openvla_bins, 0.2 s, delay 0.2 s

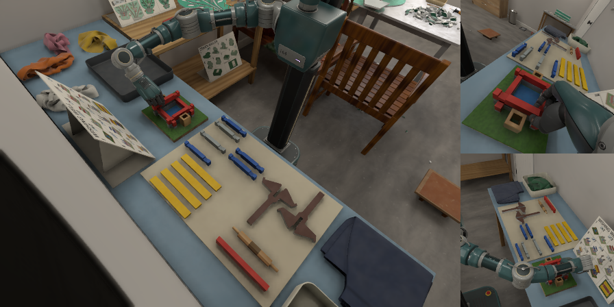R -309 -228 1059, 10 42 90, 72 60 -36, 5, tips 15 32 124, 16 60 125, 6 44 72, -10 40 64, -22 39 58. Base. Camera 835, 6 -57 -82

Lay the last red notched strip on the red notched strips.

128 130 131 128 128 128 5 128 128 128 128 128 128 128 128 128 128 128 128 128 128 128 128 128 128
